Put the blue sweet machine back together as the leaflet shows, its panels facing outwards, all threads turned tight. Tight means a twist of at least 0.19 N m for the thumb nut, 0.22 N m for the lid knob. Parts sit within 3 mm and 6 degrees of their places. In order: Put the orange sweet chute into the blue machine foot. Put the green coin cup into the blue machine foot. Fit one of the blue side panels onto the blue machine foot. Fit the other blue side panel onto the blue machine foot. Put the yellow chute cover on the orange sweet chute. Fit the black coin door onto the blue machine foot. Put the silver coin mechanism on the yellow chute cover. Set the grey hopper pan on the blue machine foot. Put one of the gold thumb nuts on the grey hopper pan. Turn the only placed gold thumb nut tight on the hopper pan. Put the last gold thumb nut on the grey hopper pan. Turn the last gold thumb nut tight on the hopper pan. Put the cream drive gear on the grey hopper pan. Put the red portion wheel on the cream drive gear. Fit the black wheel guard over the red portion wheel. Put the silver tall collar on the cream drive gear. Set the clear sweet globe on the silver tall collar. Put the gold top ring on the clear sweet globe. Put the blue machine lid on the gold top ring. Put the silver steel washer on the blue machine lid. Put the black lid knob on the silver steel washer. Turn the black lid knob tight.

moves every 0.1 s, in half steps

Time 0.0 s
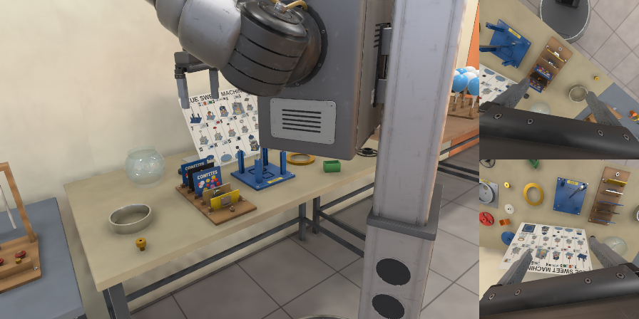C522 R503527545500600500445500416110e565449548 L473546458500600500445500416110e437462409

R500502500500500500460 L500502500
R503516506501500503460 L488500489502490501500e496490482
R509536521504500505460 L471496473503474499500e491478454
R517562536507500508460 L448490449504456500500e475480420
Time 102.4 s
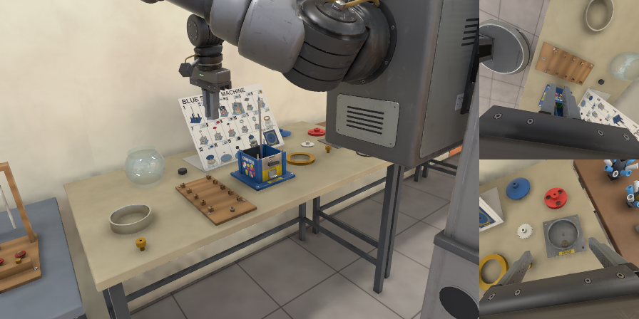C522 R609599579474580554590499545110e679510527 L477554456494599513431487571014e448468399

R497546539516502509500 L424444425500488509500e495460395
R497522523510500507500 L424448422500488509500e501464396
R497510510 L424450422498490508500e503476397
L426452422498490508500e501488401
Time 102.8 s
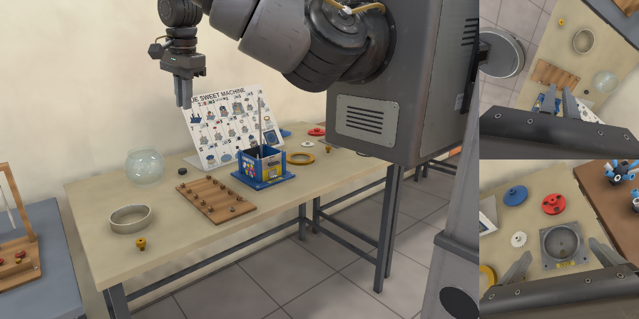C522 R608605584471575560590500544110e679515527 L462543441488598513427483566014e447461377

R499504502 L434454424498490508500e505492407
R499502502 L449462434499490506500e512486423
L466470450499492506500e512488443
L484484471e507494470
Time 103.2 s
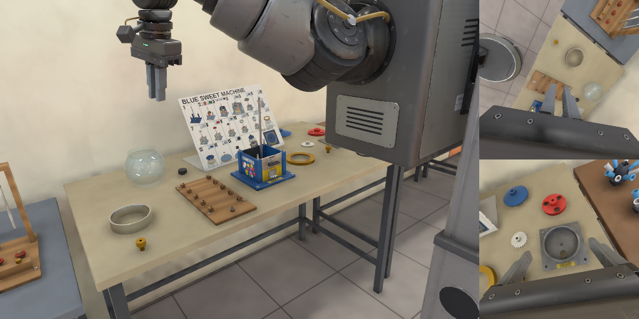C522 R608605584470574560590500544110e678516527 L451535428483598512423480561014e449460361

Le503496490
hold
L499502502500500500500
hold
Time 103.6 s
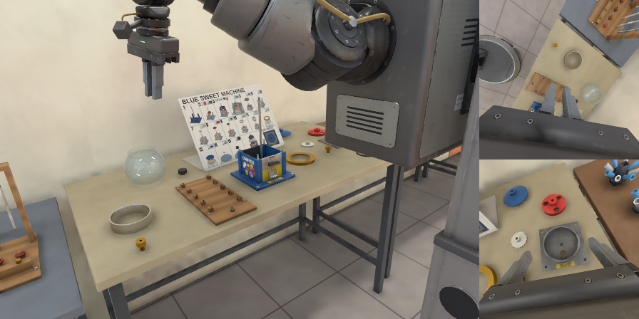C522 R608605584470574560590500544110e679515527 L451534427482598511423479561014e449459360

hold
hold
hold
hold
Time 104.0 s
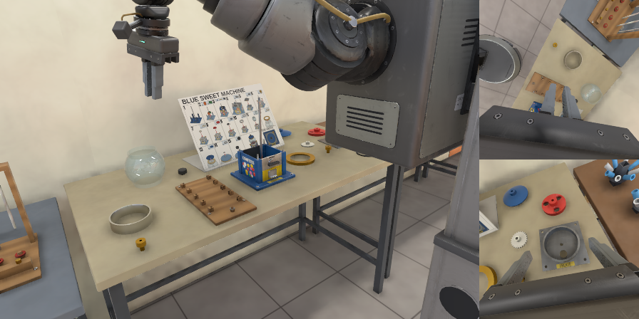C522 R608605584470574560590500544110e678516527 L451534427482598511423479561014e449459360

R494524511
R490546519
R486562526
R485560528
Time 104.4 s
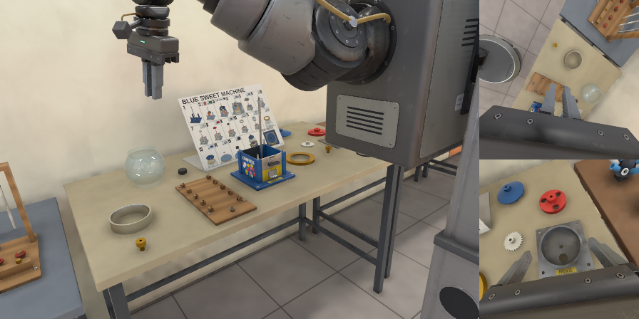C522 R606614588470574560590500544110e674520529 L451534427482598511423479561014e449459360

R488552523503502499500e473544504
R491542518
R495536513
R493530512
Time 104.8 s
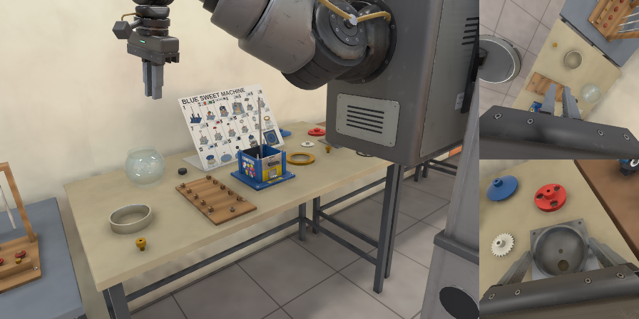C522 R604622592471574561590499543110e668527530 L451534427482598511423479561014e449459360

R496520507
hold
hold
R501502498
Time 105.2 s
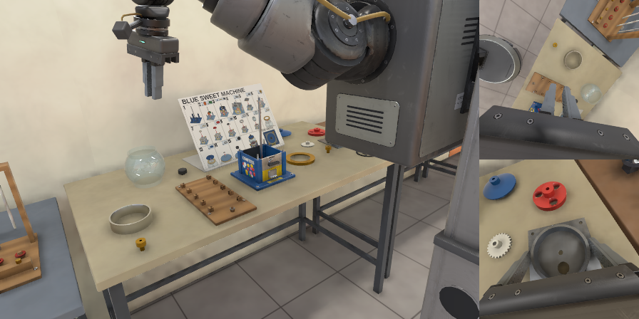C522 R604623593471574561590499543110e667529530 L451534427482598511423479561014e449459360

hold
R500502500500500500460
R500502500500500500460
R500502500500500500460
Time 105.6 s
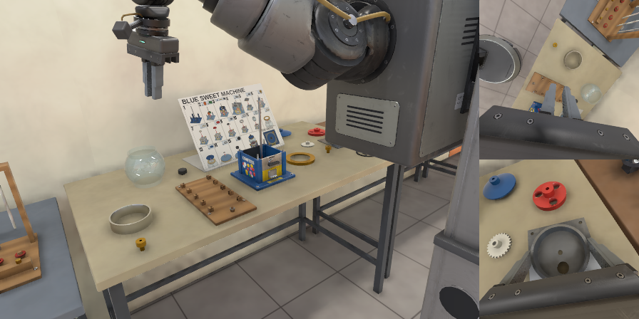C522 R604624593471574561590499543104e667529530 L451534427482598511423479561014e449459360

R500502500500500500490
R500502500500500500490
R500502500500500500490
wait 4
R498482499500498500500
R495462497
R485438494500496500500
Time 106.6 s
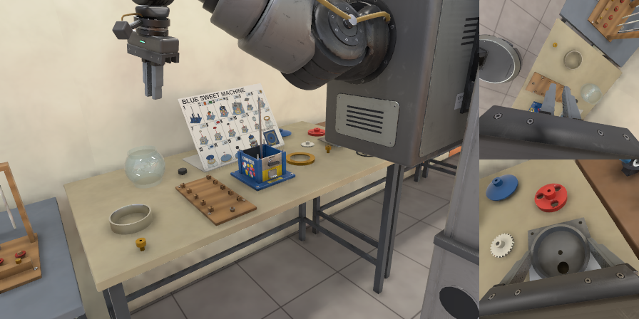C522 R604621592471574560590499544104e668527530 L451534427482598511423479561014e449459360

R476430485500496500500
R465426477500494500500
R455428469500494500500
R442430460500492500500e489462508
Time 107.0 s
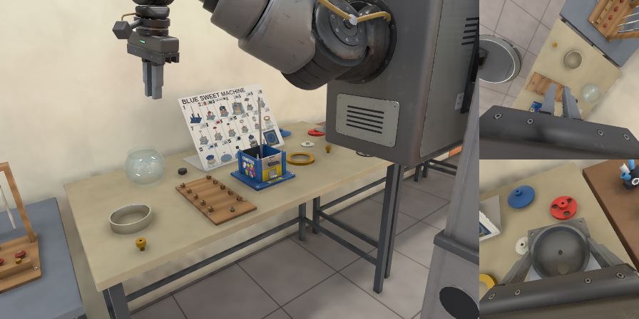C522 R597607588469574559588499547104e670519531 L451534427482598511423479561014e449459360

R433430452500492500500e475458512
R426430444500492500500e467460514
R424430439500492500500e461464513
R425432437502494501500e453462516
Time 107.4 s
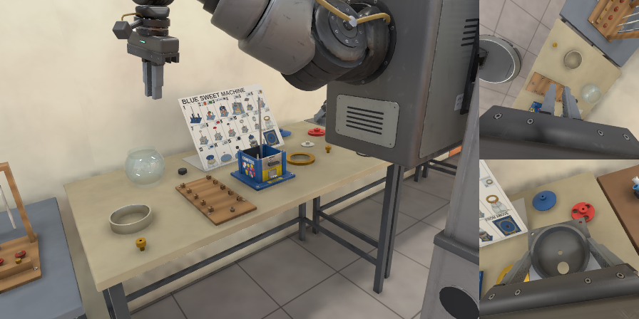C522 R584593578466574557585499552104e665512533 L451534427482598511423479561014e449459360

R428434436500494500500e444460515
R427430438499494502500e439454512
R429430437e432450509
R429424437500496500500e422440506
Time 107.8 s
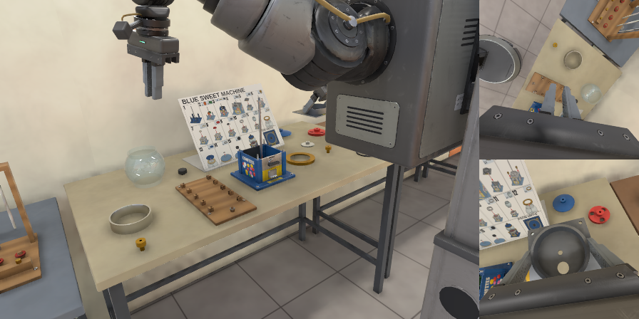C522 R570579566463574556583500555104e653503535 L451534427482598511423479561014e449459360

R429424437501496498500e415438502
R430426440500496500500e412436495
R428428440
R428428440500498500500
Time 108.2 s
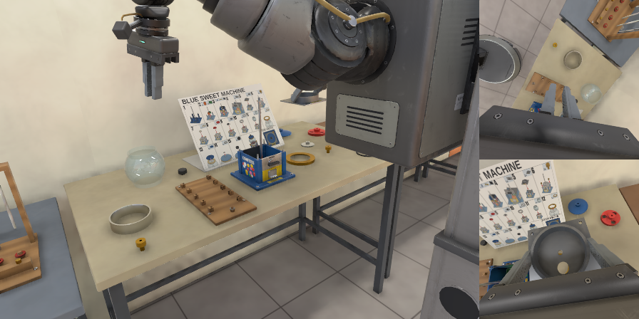C522 R556564554462574555582500557104e637491535 L451534427482598511423479561014e449459360

R428430440e407432475
R423432440e403416461
R421436439e404412451
R418442438e403412439
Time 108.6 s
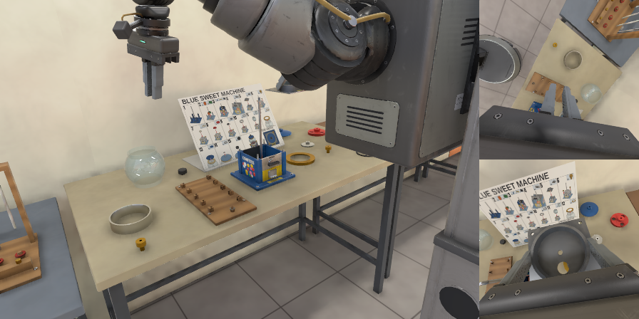C522 R541551543462574555582500557104e618476528 L451534427482598511423479561014e449459360

R420450438e407430436
R420458441502502501500
R424470443e416464441
R430486449e421470439
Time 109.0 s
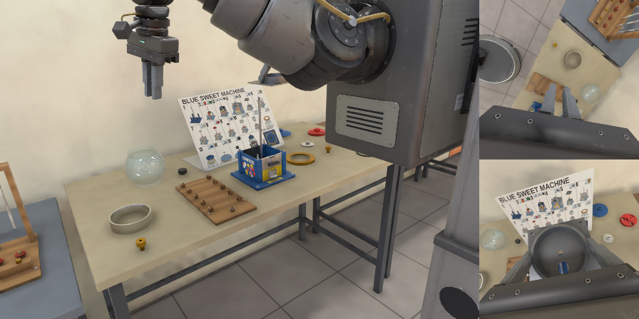C522 R525543531463574556583499556104e600465516 L451534427482598511423479561014e449459360

R438496455500502500500e430480444
R444510461e435502456
R451520464500504500500e441514466
R459528471e449520472
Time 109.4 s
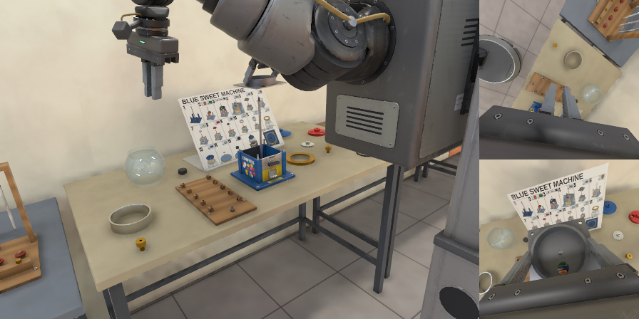C522 R513544523464574556583499555104e586464507 L450534427482598511423479561014e449459360

R468528476501502503500
R481520485
R492508493
R498502499500500500500
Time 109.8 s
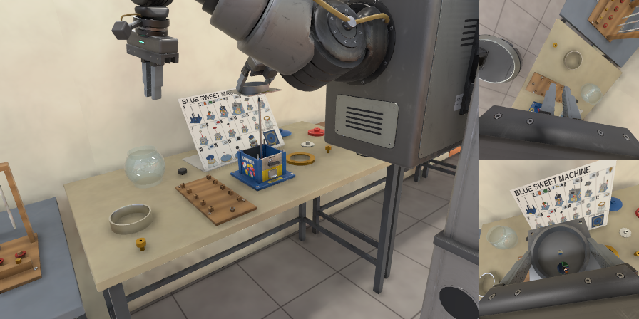C522 R508548520464574557584500554104e581467504 L450534427482598511423479561014e449459360

hold
hold
hold
hold
R511504483
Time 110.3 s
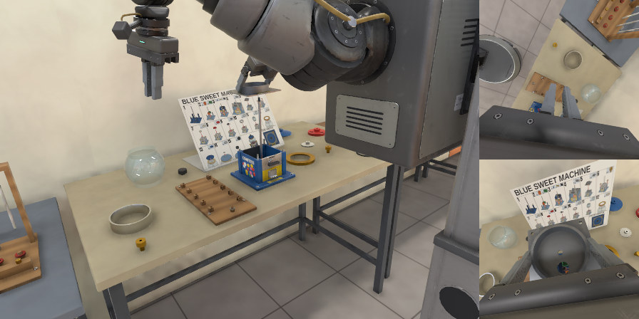C522 R508548520464574557584500554104e580467504 L450534427482598511423479561014e449459360

R522508468e493484480
R523514462e488476471
R518516471501502498500e486484475
R510518485e488500489
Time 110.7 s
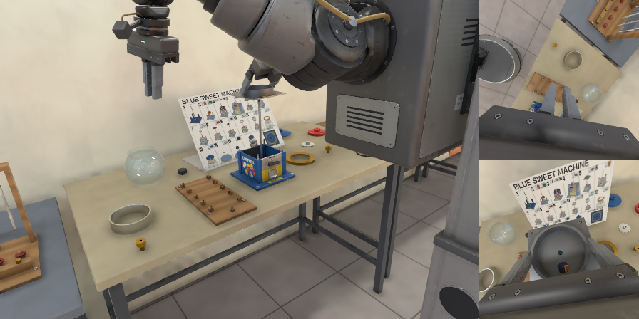C522 R512550514464574557584499554104e579464500 L451534427482598511423479561014e449459360

R505516496e492506498
R502514501e495508502
R500514500e496508500
hold
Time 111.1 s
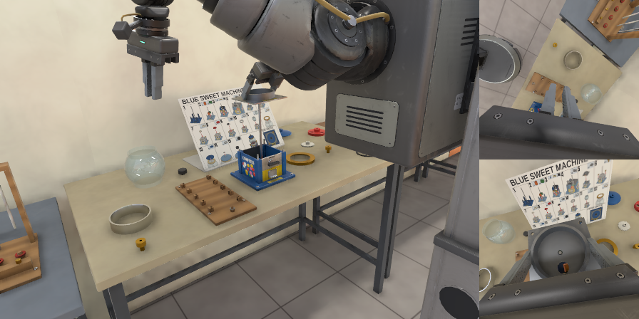C522 R512553514465574557585499553104e577466500 L451534427482598511423479561014e449459360

hold
R501500498
hold
hold
hold
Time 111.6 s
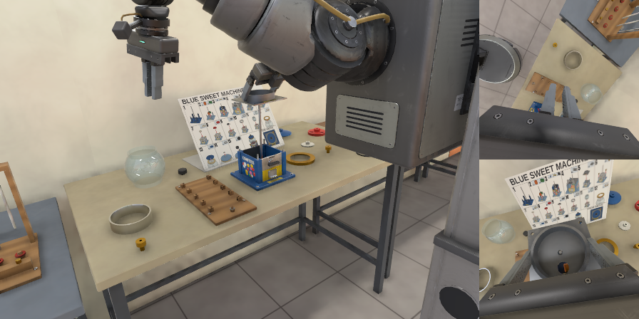C522 R512554514465574557584499553104e577466500 L451534427482598511423479561014e449459360

R501504498
R501508498
R500512500
R502512501
